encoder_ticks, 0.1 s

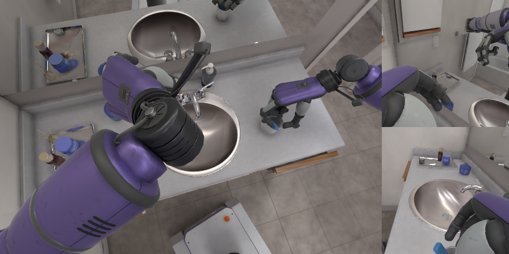R joints 43 73 -37 106 114 -70 -19, 589 -438 105, -34 29 -90, 65 76 0, 25, tips 28 46 196, 29 118 198, 11 76 129, -17 71 114, -38 69 102. L joints 104 19 -75 100 50 -94 127, 872 -15 439, 41 -49 -77, -77 -64 -1, 107, tips 26 -16 218, 42 -148 219, 11 -149 219, -17 -70 116, -37 -68 104. Torso joints 400. Camera 523 83 963, 27 -20 -94, -50 -86 4
2539,2877,1626,3260,3350,1246,1832,25,28,46,196,29,118,198,11,76,129,-17,71,114,-38,69,102,3231,2265,1190,3181,2614,977,3496,107,26,-16,218,42,-148,219,11,-149,219,-17,-70,116,-37,-68,104,400

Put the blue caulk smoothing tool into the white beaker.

2539,2877,1626,3260,3350,1246,1832,25,28,46,196,29,118,198,10,76,130,-17,71,116,-37,68,104,3231,2265,1190,3181,2614,977,3496,107,26,-16,218,42,-149,219,11,-149,219,-17,-70,115,-37,-68,104,400
